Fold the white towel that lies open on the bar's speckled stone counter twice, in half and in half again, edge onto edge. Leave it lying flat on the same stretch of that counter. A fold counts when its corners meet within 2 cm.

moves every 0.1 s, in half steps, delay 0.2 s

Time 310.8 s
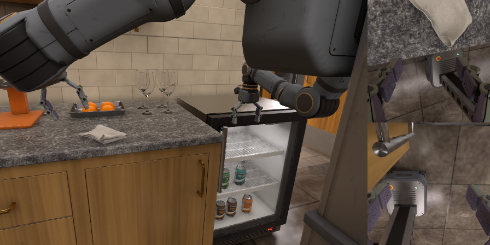C518 R569572483500600500594500535106e598532408 L415545411530593520589465529080e444502332

hold
L502508519492488506460
L500520543485474510460
L500534571475458514460
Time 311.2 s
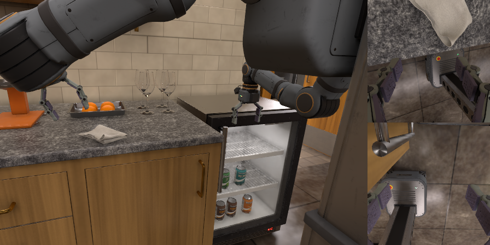C518 R569572483500600500594500535106e598532408 L415545411529594520590466529080e444502332

L502542587471446518500
L503548589470442523460
L504548580473442527468
L504546560477448526500
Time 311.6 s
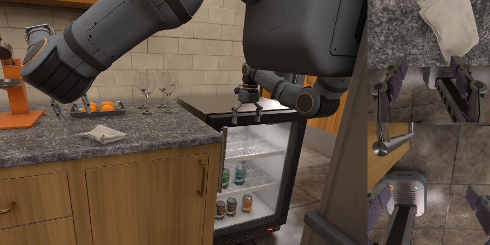C518 R569572483500600500594500535106e598532408 L415551421520597513583476551059e450511348

L505542542483456524500
L504528522490472516500
hold
L501502502
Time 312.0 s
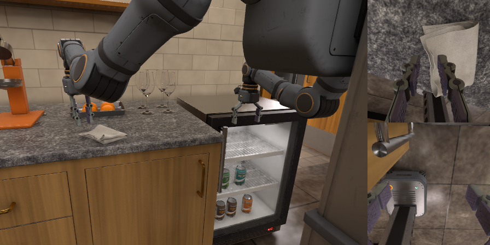C518 R569572483500600500594500535106e598532408 L415560433504600502564496577027e459514366

hold
hold
hold
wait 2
L500498497
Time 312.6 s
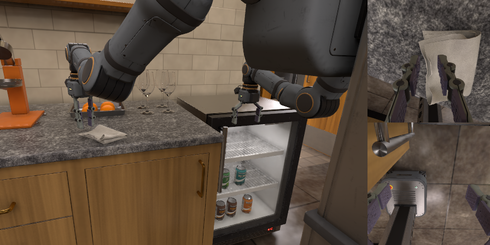C518 R569572483500600500594500535106e598532408 L415562435500600500560500580027e461514368

hold
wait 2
L503518495500498500503
L504536492
L504544492
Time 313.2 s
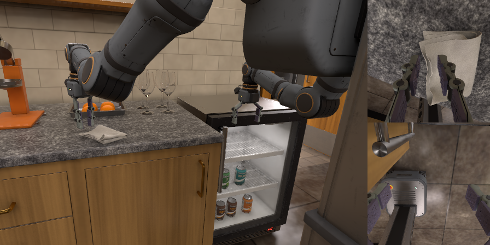C518 R569572483500600500594500535106e598532408 L415562434500600500560500580027e461514368

L502534496500500500470
L504518502
L507506505
L509498505
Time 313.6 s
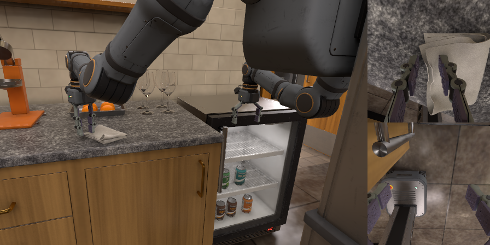C518 R569572483500600500594500535106e598532408 L415568434500600500559500581030e462516367

L508496504
L507496502
L503496500504500499500
L499494498517500489500
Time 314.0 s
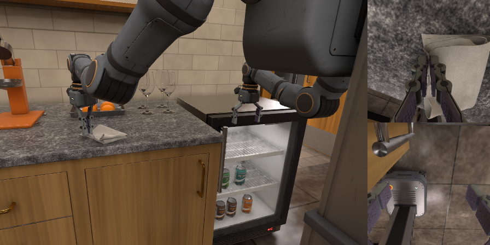C518 R569572483500600500594500535106e598532408 L416569435500600500559500581003e463516368

L495490497531500478500
L488488497544500468500
L482488499552500462500
L477490503552500462500
